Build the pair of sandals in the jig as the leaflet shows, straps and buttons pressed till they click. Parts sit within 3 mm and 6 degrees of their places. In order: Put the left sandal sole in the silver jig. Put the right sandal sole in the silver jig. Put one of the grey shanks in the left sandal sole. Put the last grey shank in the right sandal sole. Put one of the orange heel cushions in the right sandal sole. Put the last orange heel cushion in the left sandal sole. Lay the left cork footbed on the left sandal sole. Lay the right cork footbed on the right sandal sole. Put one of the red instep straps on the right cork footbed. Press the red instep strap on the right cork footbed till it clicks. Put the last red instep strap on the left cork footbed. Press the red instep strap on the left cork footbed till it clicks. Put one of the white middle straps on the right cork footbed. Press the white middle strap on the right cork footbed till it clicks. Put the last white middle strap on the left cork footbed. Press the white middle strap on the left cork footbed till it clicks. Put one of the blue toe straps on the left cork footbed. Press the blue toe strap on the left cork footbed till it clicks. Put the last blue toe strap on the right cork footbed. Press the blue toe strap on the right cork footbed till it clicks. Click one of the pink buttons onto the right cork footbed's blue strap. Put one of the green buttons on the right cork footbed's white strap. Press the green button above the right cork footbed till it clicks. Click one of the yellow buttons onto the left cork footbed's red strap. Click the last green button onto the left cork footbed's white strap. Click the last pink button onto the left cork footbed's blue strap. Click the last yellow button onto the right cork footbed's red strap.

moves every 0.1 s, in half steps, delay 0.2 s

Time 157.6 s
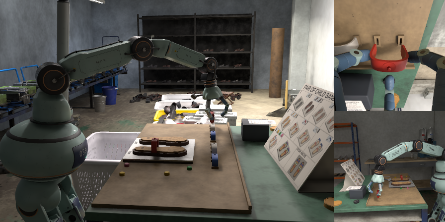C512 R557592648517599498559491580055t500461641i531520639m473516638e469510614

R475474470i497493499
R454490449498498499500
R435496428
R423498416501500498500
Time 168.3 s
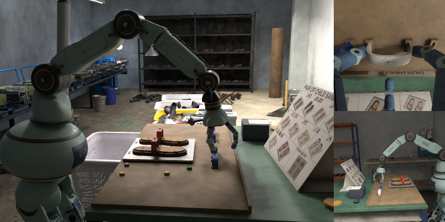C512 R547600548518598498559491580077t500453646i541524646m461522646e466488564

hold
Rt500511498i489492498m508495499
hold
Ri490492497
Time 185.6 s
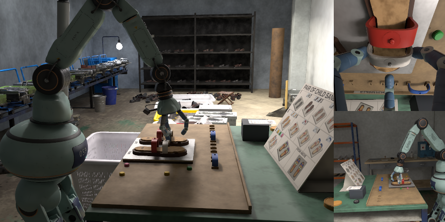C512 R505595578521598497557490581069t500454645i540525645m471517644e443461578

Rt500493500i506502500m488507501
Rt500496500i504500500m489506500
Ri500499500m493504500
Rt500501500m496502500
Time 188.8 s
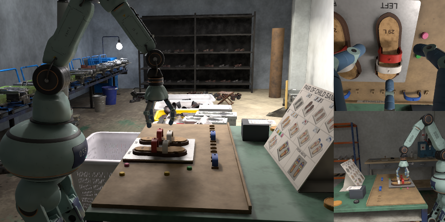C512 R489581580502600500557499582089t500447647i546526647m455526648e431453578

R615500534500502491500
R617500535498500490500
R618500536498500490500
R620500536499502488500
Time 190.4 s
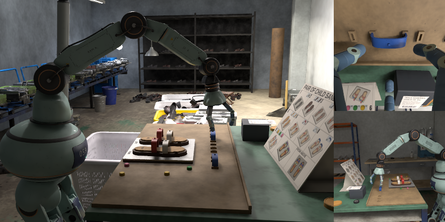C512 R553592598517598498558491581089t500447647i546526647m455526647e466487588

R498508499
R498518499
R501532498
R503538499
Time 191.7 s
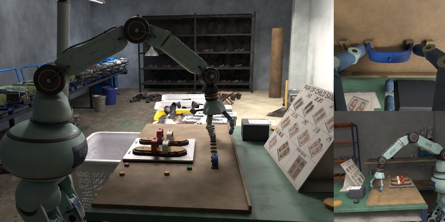C512 R553601598517598498558491581084t500450647i544525647m457525647e469492589

Rt500500501i500500499m504498500
Ri501500500m504498497
Rt500503500i497497500m503498500
Rt500507499i491495499m506496499
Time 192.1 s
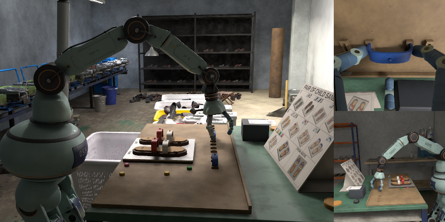C512 R552601598517598498558491581079t500452647i543525646m461523647e469492589

Ri491495499m505497500
Rt500507499i492494499m505497499
hold
Ri493493499m502499500
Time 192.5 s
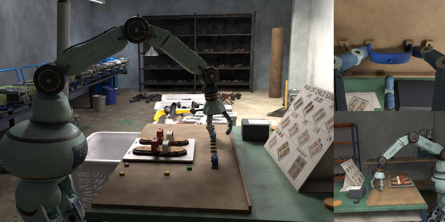C512 R552601598517598498558491581072t500454647i541525646m467519645e469492589

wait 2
R499500502
R497496501
R497492501
R500486500
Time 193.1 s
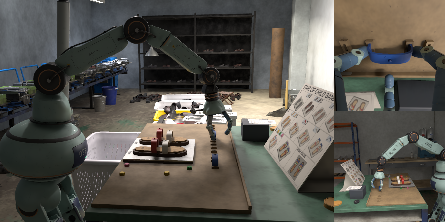C512 R552601598517598498558491581070t500454646i540525646m469518645e469492589

R500474500
R500460500
R498440499i494492499
R498424499
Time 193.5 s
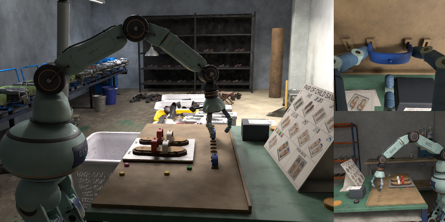C512 R552598598518598498558491581070t500454646i540525646m469518645e468490589

R491432496
R481452489
R460476474
R436492458498502499500
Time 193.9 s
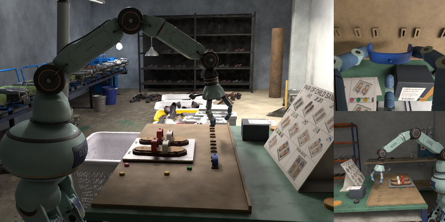C512 R551583598518598498558491581070t500454646i540525646m469518645e463482588

R414500444499502497500i495491499
R399500437499500497500
R399500437498500499500
R406502441
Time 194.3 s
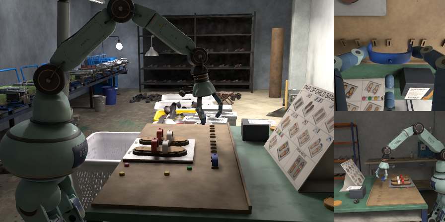C512 R538580589519598498559490580070t500454646i540525646m469518645e454470583

R429508454
R454516471
R478538485498500499500
R494556495
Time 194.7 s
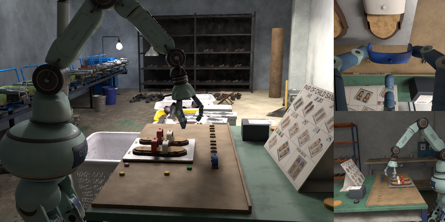C512 R518581577520598497558490580070t500454646i541524646m469518645e442460578

R500552500499500502500
R500536500
R500518500
hold
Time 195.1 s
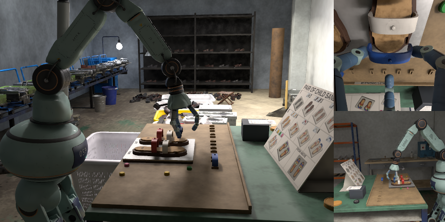C512 R516591575520598497558491581070t500454646i541524646m469518645e446463577

hold
R500502500
R500504500
R500504500
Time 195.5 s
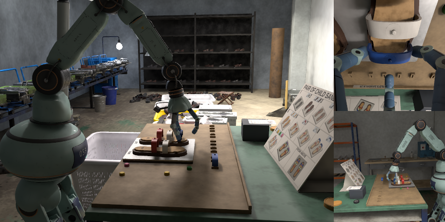C512 R516593575520598496558491581070t500454646i541524646m469518645e447464577

R499504502
R499506502
R500508500
R500508500
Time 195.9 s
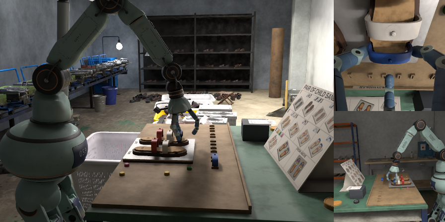C512 R516594575520598496558491581070t500454646i541524646m469518645e448465577

R500508500
hold
hold
hold
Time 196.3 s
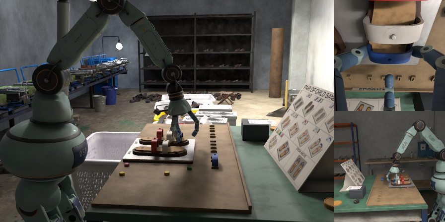C512 R515596575520598496558491581070t500454646i541524646m469518645e449465577

Rt500503500i497496500
Rt500499500i499500500
R500498500t500498500i502501500m498501501
Rt500496500i504502500m496502501
Rt500493500i507503500m489506502
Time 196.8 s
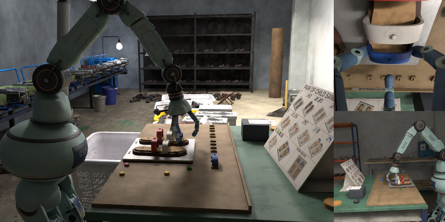C512 R516596575520598496558491581071t500452647i541525647m469518645e449466577

Rt500493500m488507501
Rt500497500i502501500m489506500
Rm493504500
hold
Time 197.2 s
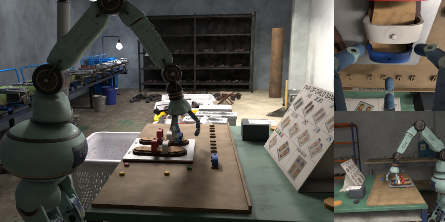C512 R515595575520598496558491581088t500445647i547528647m459523647e449465577

Ri500499500
hold
Rm499501499
R500492500
R500480500
R491472500501500503500
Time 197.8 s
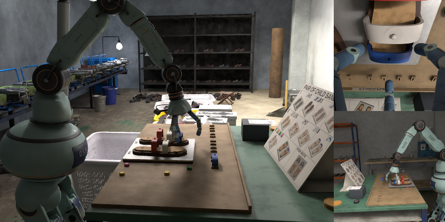C512 R515595575520598496558491581092t500446647i547527647m454527647e449465577

R479468501501500507500
R462472504501500512500
R443486508502500519500
R434498508503500521500
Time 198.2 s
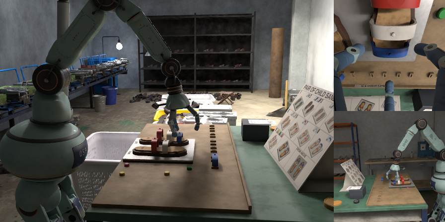C512 R512589576517599497559492581092t500446647i547527647m453527646e445462577

R442500505504498520500
R456502503504498515500
R477506502502500510500
R490512502
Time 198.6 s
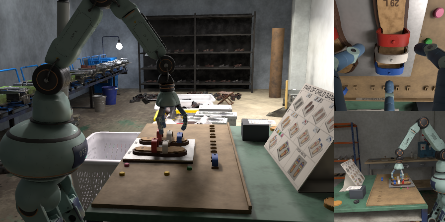C512 R499588577503600499559499581092t500446647i547527647m453527646e441459577

R497518501
R500520500
R498524499
R498526499m500500502
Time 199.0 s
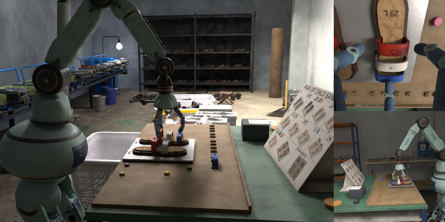C512 R497590577501600500559499581093t500446647i547527647m453527645e441460577

hold
Rm501499504
hold
Rm501500504
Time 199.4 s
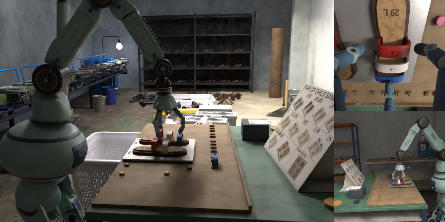C512 R497591577504600500559498581093t500446647i547527647m453527644e442460577

R498512499t500502500i497498500m505497503
R498498499t500506500i492496500m509495502
R500476500i492496500
R500450500t500499500i501501500m501499500
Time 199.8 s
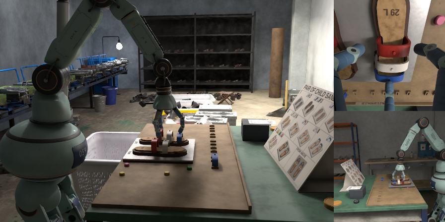C512 R497591577504600500559498581091t500447647i546526647m453527646e441459577

R506444492t500497500
R518464477500500500500
R538484459499500497500
R555496438500500496500
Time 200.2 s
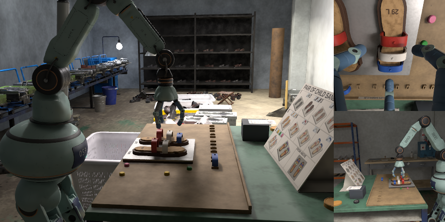C512 R498581576501600500559499581087t500448647i544526647m456525647e437457577

R569500422499500493500
R575500414499500493500
R576500413498500490500
R580500410498500490500
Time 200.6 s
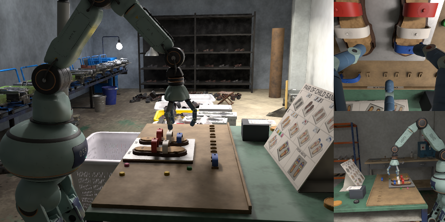C512 R511580562505600500559497581088t500448647i545526647m455526646e441460572

R577500411498502490500
R579500412498502490500
R575500414498500490500
R571500419498500490500
